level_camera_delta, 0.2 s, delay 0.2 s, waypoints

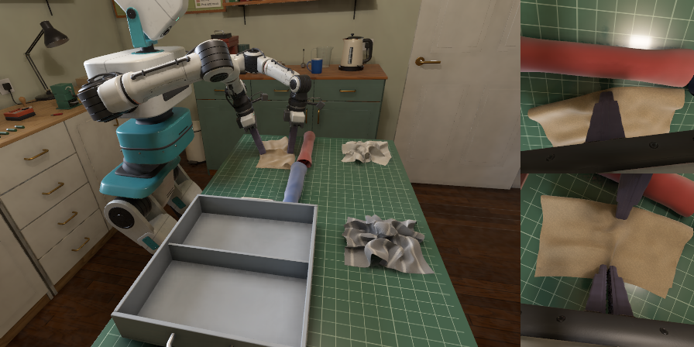R -17 492 1037, 31 95 1, 4 0 -100, 5. L 95 493 1031, -14 99 0, 1 0 -100, 0. Base. Camera 508, -3 50 87, 100 5 0

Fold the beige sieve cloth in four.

R500500500500500501501 L500490500500499500502 B499500500
